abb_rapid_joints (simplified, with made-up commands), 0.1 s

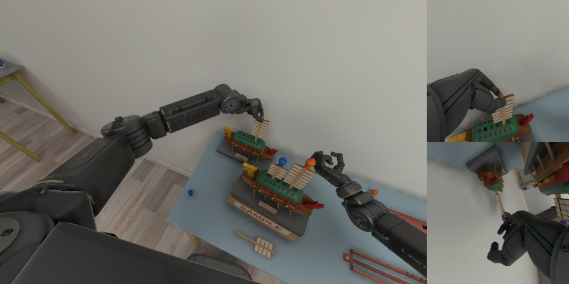R joints 17 64 -54 100 -128 -31 66, 537 -259 245, 94 2 35, 9 95 -30, 10, tips 15 23 90, 14 56 91, 6 36 62, -8 34 55, -18 33 50. L joints 62 20 -69 74 60 -40 49, 634 -39 244, -7 -58 -81, -98 18 -5, 0, tips 14 -31 104, 14 -46 105, 6 -38 52, -8 -35 47, -18 -35 43. Torso joints 852. Base. Head 15 52. Camera 126 17 715, 59 16 -79, 25 -97 0
T_ROB_R: MoveAbsJ [17.4,63.7,-54.1,100.2,-127.5,-31.5,65.7], v10, fine, tool0;
T_ROB_R: g_MoveTo 10.4;
T_ROB_R: Set_thumb [14.9,23.0,90.3];
T_ROB_R: Set_index [14.4,55.6,91.3];
T_ROB_R: Set_middle [5.5,36.4,62.4];
T_ROB_R: Set_ring [-8.2,33.8,55.3];
T_ROB_R: Set_little [-18.0,32.6,49.7];
T_ROB_L: MoveAbsJ [61.6,20.4,-68.9,73.7,60.5,-39.7,49.4], v10, fine, tool0;
T_ROB_L: g_MoveTo 0.0;
T_ROB_L: Set_thumb [14.0,-30.9,103.8];
T_ROB_L: Set_index [13.6,-45.8,105.4];
T_ROB_L: Set_middle [5.7,-37.6,52.4];
T_ROB_L: Set_ring [-8.2,-35.5,47.1];
T_ROB_L: Set_little [-18.2,-34.7,43.3];
Set_torso [852.0];
Set_base [0.0,0.0,0.0];
Set_head [14.5,52.1];

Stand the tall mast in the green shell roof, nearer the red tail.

T_ROB_R: MoveAbsJ [17.6,63.6,-54.2,100.0,-127.6,-31.4,65.9], v10, fine, tool0;
T_ROB_R: g_MoveTo 10.6;
T_ROB_R: Set_thumb [14.9,22.7,90.5];
T_ROB_R: Set_index [14.9,55.9,91.3];
T_ROB_R: Set_middle [5.5,36.5,61.9];
T_ROB_R: Set_ring [-8.2,33.7,55.3];
T_ROB_R: Set_little [-17.8,32.6,49.8];
T_ROB_L: MoveAbsJ [61.0,19.9,-69.1,72.6,60.5,-38.8,48.7], v50, fine, tool0;
T_ROB_L: g_MoveTo 0.2;
T_ROB_L: Set_thumb [16.0,-47.6,96.9];
T_ROB_L: Set_index [16.7,-28.8,97.7];
T_ROB_L: Set_middle [5.6,-37.5,52.2];
T_ROB_L: Set_ring [-8.2,-36.5,47.1];
T_ROB_L: Set_little [-17.7,-33.9,43.9];
Set_base [-0.1,-0.2,0.0];
